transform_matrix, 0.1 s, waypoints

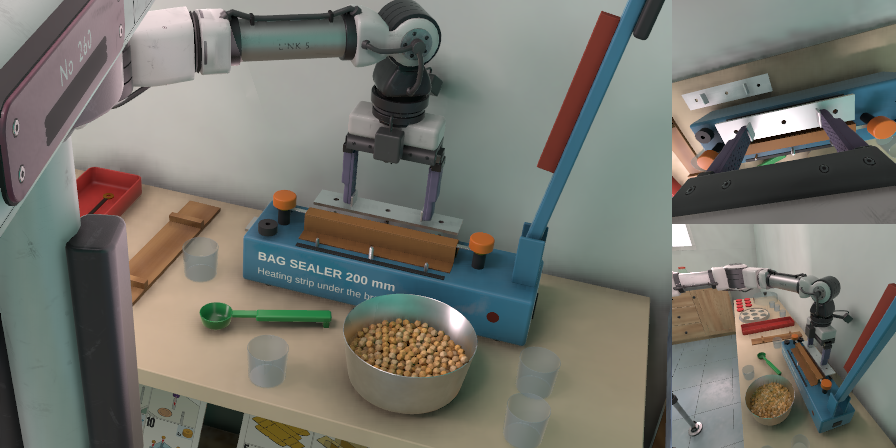R 741 -372 115, 0 0 -100, -26 -96 0, 94. Base. Camera -300 -310 710, 85 0 -52, 4 -100 7
matrix: 0.965 -0.264 0.003 0.741 -0.264 -0.965 -0.003 -0.372 0.004 0.002 -1.000 0.115; gripper: 0.094
base: 0.000 0.000 0.000

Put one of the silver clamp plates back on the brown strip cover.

matrix: 0.962 -0.273 0.016 0.740 -0.273 -0.962 -0.004 -0.373 0.016 -0.001 -1.000 0.115; gripper: 0.084
